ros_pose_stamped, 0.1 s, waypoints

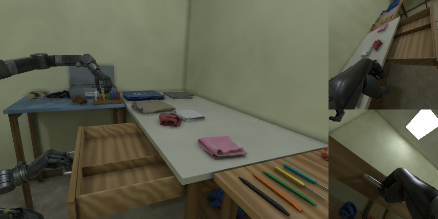R 422 -170 719, 94 -1 -34, 34 0 94, 0, tips 16 45 122, 21 53 126, 5 47 123, -12 47 121, -27 59 109. L 602 267 927, 5 -7 -100, -64 77 -9, 25, tips 15 -27 124, 21 -67 125, 4 -67 125, -12 -67 122, -28 -69 109. Base. Camera 498 -939 1139, 39 88 -26, 92 -39 4
right_pose: {position: {x: 0.4215, y: -0.1701, z: 0.7189}, orientation: {x: 0.584, y: 0.575, z: 0.402, w: 0.408}}
right_gripper: {position: 0.0000}
right_thumb: {thumb_x: 0.0165, thumb_y: 0.0448, thumb_z: 0.1225}
right_index: {index_x: 0.0210, index_y: 0.0526, index_z: 0.1261}
right_middle: {middle_x: 0.0053, middle_y: 0.0470, middle_z: 0.1234}
right_ring: {ring_x: -0.0118, ring_y: 0.0473, ring_z: 0.1207}
right_little: {little_x: -0.0269, little_y: 0.0586, little_z: 0.1093}
left_pose: {position: {x: 0.6018, y: 0.2674, z: 0.9273}, orientation: {x: -0.338, y: 0.940, z: -0.043, w: 0.013}}
left_gripper: {position: 0.0250}
left_thumb: {thumb_x: 0.0149, thumb_y: -0.0269, thumb_z: 0.1241}
left_index: {index_x: 0.0214, index_y: -0.0670, index_z: 0.1251}
left_middle: {middle_x: 0.0040, middle_y: -0.0668, middle_z: 0.1255}
left_ring: {ring_x: -0.0122, ring_y: -0.0669, ring_z: 0.1218}
left_little: {little_x: -0.0278, little_y: -0.0690, little_z: 0.1091}
base: {forward: 0.0000, left: 0.0000, turn_left: 0.000}

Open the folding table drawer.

right_pose: {position: {x: 0.4116, y: -0.1715, z: 0.7201}, orientation: {x: 0.584, y: 0.574, z: 0.403, w: 0.409}}
right_thumb: {thumb_x: 0.0188, thumb_y: 0.0711, thumb_z: 0.1083}
right_index: {index_x: 0.0187, index_y: 0.0321, index_z: 0.1169}
right_middle: {middle_x: 0.0052, middle_y: 0.0424, middle_z: 0.1209}
right_ring: {ring_x: -0.0115, ring_y: 0.0458, ring_z: 0.1200}
right_little: {little_x: -0.0271, little_y: 0.0569, little_z: 0.1090}
left_pose: {position: {x: 0.6014, y: 0.2671, z: 0.9279}, orientation: {x: -0.343, y: 0.938, z: -0.043, w: 0.013}}
left_gripper: {position: 0.0264}
left_thumb: {thumb_x: 0.0149, thumb_y: -0.0268, thumb_z: 0.1241}
left_index: {index_x: 0.0204, index_y: -0.0670, index_z: 0.1251}
left_middle: {middle_x: 0.0039, middle_y: -0.0670, middle_z: 0.1256}
left_ring: {ring_x: -0.0122, ring_y: -0.0670, ring_z: 0.1218}
left_little: {little_x: -0.0277, little_y: -0.0689, little_z: 0.1090}
base: {forward: -0.0007, left: 0.0003, turn_left: 0.000}
